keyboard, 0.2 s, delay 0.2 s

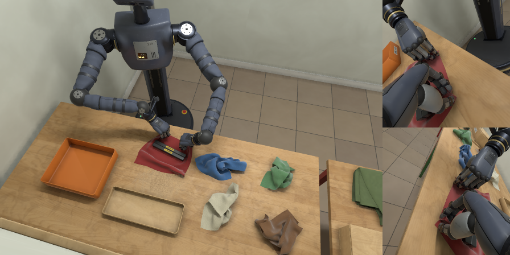R -169 1203 722, 0 100 0, 87 0 -49, 7, tips 15 34 125, 21 57 127, 4 56 126, -13 50 122, -28 56 109. L -29 1203 643, 0 100 0, 88 0 -48, 11, tips 15 -32 124, 21 -59 126, 4 -58 126, -13 -53 122, -28 -55 109. Base. Camera 1219, -1 85 53, 100 1 0

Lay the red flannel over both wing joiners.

R> d1 x7 thumb 0 2 0 index 0 -1 0 middle 0 -2 0 little 0 -1 0 L> a1 x11 thumb 0 -4 0 index 0 4 -1 middle 0 3 0 little 0 1 0
